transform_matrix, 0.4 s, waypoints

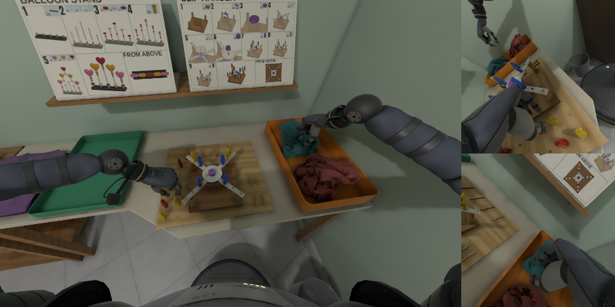R 564 -286 221, 0 0 -100, 95 32 0, 8, tips 15 31 125, 16 63 126, 6 44 74, -10 40 66, -21 39 60. L 391 219 106, 0 0 -100, -15 99 0, 7, tips 15 -31 124, 16 -63 126, 6 -43 74, -10 -41 66, -21 -39 60. Base. Head 0 49. Camera 128 0 636, 66 0 -75, 0 -100 0
right matrix: -0.315 0.949 0.000 0.564 0.949 0.315 0.002 -0.286 0.002 0.001 -1.000 0.221; gripper: 0.008; thumb: 0.015 0.031 0.125; index: 0.016 0.063 0.126; middle: 0.006 0.044 0.074; ring: -0.010 0.040 0.066; little: -0.021 0.039 0.060
left matrix: -0.988 -0.153 -0.001 0.391 -0.153 0.988 -0.004 0.219 0.002 -0.004 -1.000 0.106; gripper: 0.007; thumb: 0.015 -0.031 0.124; index: 0.016 -0.063 0.126; middle: 0.006 -0.043 0.074; ring: -0.010 -0.041 0.066; little: -0.021 -0.039 0.060
base: 0.000 0.000 0.000
head: 0.000 0.853

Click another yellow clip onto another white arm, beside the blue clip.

right matrix: -0.316 0.949 0.000 0.564 0.949 0.316 0.002 -0.287 0.002 0.000 -1.000 0.221; gripper: 0.007
left matrix: -0.988 -0.154 -0.002 0.391 -0.154 0.988 -0.002 0.218 0.003 -0.002 -1.000 0.063; index: 0.015 -0.063 0.126; middle: 0.006 -0.044 0.074
